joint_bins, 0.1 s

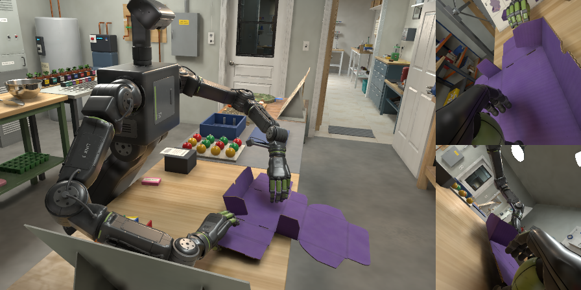R joints 5 54 -24 85 142 -65 -114, 388 -235 39, 25 65 -72, 6 73 68, 57, tips 15 11 125, 21 83 125, 4 83 125, -12 84 122, -27 86 109. L joints 69 35 -90 87 92 -42 -31, 494 61 40, 1 -1 -100, -27 96 -1, 57, tips 15 -10 124, 21 -83 125, 4 -83 126, -12 -83 122, -27 -82 111. Torso joints 445. Base. Camera 594 -1028 617, -26 90 -34, 96 29 3

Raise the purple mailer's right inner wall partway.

128 128 128 128 128 128 128 158 128 128 128 128 128 128 128 128 128 128 128 128 128 128 128 124 126 128 123 129 129 121 154 128 128 128 128 128 128 128 128 128 128 128 128 128 128 128 128 128 128 128
